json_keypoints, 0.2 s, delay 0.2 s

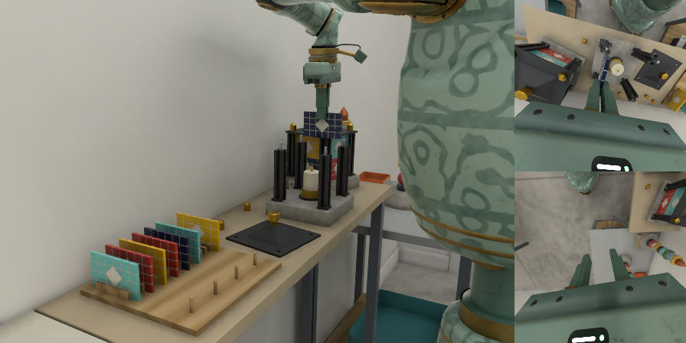R 361 -347 372, 1 0 -100, 78 62 1, 34. L 503 -30 227, -1 -1 -100, -47 88 0, 5. Base. Camera -383 701 379, 82 -51 -25, -53 -85 0
{"right": {"points": [359.7, -347.6, 491.6, 339.9, -364.4, 371.3, 382.4, -330.4, 371.9]}, "left": {"points": [504.8, -28.5, 347.5, 497.4, -19.0, 227.4, 508.9, -40.9, 227.5]}, "base": [0.0, 0.0, 0.000]}

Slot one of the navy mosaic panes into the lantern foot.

{"right": {"points": [359.5, -347.6, 491.6, 339.8, -364.4, 371.3, 382.3, -330.4, 371.9]}, "left": {"points": [504.7, -28.5, 337.5, 498.1, -21.8, 217.5, 507.4, -39.5, 217.6]}, "base": [0.0, 0.1, -0.001]}
